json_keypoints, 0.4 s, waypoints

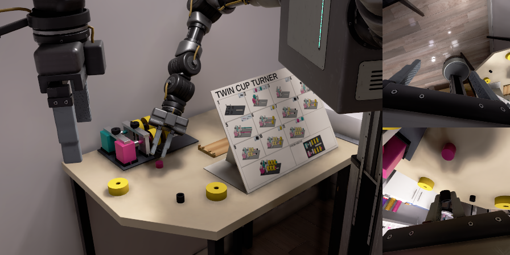R 451 -270 80, 39 57 -73, -91 10 -41, 21. L 561 333 439, 0 0 -100, 0 -100 0, 110. Camera 466 846 668, -9 -90 -42, -99 12 -4
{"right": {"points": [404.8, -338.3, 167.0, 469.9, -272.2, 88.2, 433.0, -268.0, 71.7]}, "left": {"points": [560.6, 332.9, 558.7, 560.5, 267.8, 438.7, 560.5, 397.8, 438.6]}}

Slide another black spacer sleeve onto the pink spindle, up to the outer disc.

{"right": {"points": [350.2, -391.6, 176.8, 412.6, -323.7, 99.3, 400.3, -331.2, 85.5]}, "left": {"points": [560.5, 332.4, 558.9, 560.6, 267.4, 438.9, 560.4, 397.4, 438.9]}}
